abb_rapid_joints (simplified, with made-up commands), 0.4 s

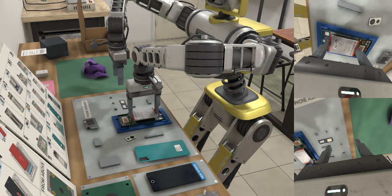R joints 120 43 -120 117 -74 73 -108, 384 -166 81, 0 0 -100, -10 -100 0, 76. L joints 106 22 -110 112 -81 72 -9, 361 43 39, 0 0 -100, 100 -9 0, 83. Torso joints 360. Base. Camera 694 853 596, -34 -80 -50, -92 39 0
T_ROB_R: MoveAbsJ [120.5,42.8,-120.4,117.3,-73.9,72.7,-108.2], v10, fine, tool0;
T_ROB_R: g_MoveTo 75.9;
T_ROB_L: MoveAbsJ [106.2,21.9,-109.9,112.3,-80.7,72.0,-8.9], v10, fine, tool0;
T_ROB_L: g_MoveTo 83.4;
Set_torso [360.1];
Set_base [0.0,0.0,0.0];

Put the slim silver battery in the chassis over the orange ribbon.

T_ROB_L: MoveAbsJ [105.8,21.8,-110.1,112.2,-81.0,71.7,-8.8], v10, fine, tool0;
T_ROB_L: g_MoveTo 80.3;
Set_base [0.0,-0.1,0.0];
